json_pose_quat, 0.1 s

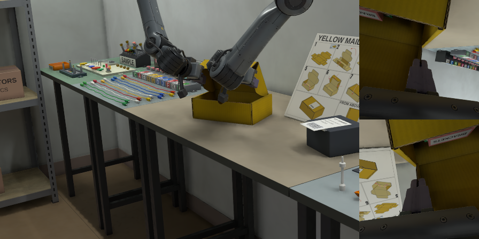R 435 -113 951, 89 9 -45, -8 100 4, 2. L 406 87 951, 87 16 -47, -20 98 -3, 2. Base. Camera -969 -1136 1327, 69 67 -27, 68 -73 -7
{"right": {"position": [0.435, -0.113, 0.951], "rotation": [0.521, -0.025, 0.852, 0.037], "gripper": 0.002}, "left": {"position": [0.406, 0.087, 0.951], "rotation": [0.514, -0.091, 0.852, 0.040], "gripper": 0.002}, "base": [0.000, 0.000, 0.000]}

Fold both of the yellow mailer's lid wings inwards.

{"right": {"position": [0.428, -0.113, 0.938], "rotation": [0.570, -0.023, 0.820, 0.044], "gripper": 0.000}, "left": {"position": [0.399, 0.086, 0.937], "rotation": [0.570, -0.092, 0.815, 0.041], "gripper": 0.000}}
